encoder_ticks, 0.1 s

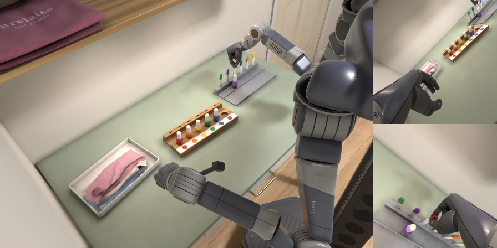R joints 46 29 -29 83 15 -71 0, 551 -395 109, 0 0 -100, 97 -26 0, 0, tips 15 40 124, 16 54 126, 7 44 66, -10 41 58, -21 40 53. L joints 106 40 -82 108 69 -76 -39, 393 348 158, 8 -4 -100, -86 50 -9, 21, tips 15 -28 124, 23 -65 125, 6 -65 125, -10 -40 66, -21 -39 59. Torso joints 615. Base. Camera 64 702 895, 43 -57 -70, -84 -53 -8
2573,2381,1713,2987,2219,1243,2043,0,15,40,124,16,54,126,7,44,66,-10,41,58,-21,40,53,3255,2503,1119,3276,2829,1185,1600,21,15,-28,124,23,-65,125,6,-65,125,-10,-40,66,-21,-39,59,615,0,0,2048

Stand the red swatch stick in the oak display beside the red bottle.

2571,2390,1716,2999,2222,1222,2046,0,18,61,115,20,33,116,7,43,64,-10,41,57,-21,40,52,3255,2503,1119,3276,2829,1185,1600,22,15,-28,124,24,-66,125,6,-65,125,-10,-40,66,-21,-39,59,615,0,0,2048
